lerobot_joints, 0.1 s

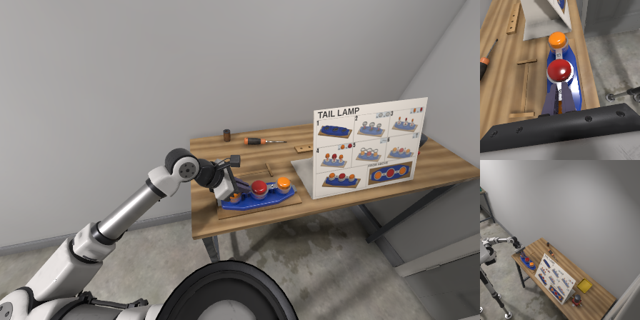R joints -82 74 80 140 74 67 26, 565 -82 82, 11 -70 -71, -99 -15 0, 8. Torso joints 540. Base. Camera 250 -13 534, 69 -11 -71, -16 -99 0
{"j1.pos": -81.9, "j2.pos": 74.3, "j3.pos": 80.0, "j4.pos": 140.4, "j5.pos": 74.2, "j6.pos": 67.3, "j7.pos": 25.5, "grip.pos": 7, "t1.pos": 540.1, "forward.pos": 0.0, "left.pos": 0.0, "turn_left.pos": 0.0}

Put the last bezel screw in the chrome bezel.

{"j1.pos": -81.9, "j2.pos": 74.3, "j3.pos": 80.0, "j4.pos": 140.4, "j5.pos": 74.2, "j6.pos": 67.4, "j7.pos": 25.5, "grip.pos": 21, "t1.pos": 540.0, "forward.pos": -0.1, "left.pos": -0.1, "turn_left.pos": 0.0}
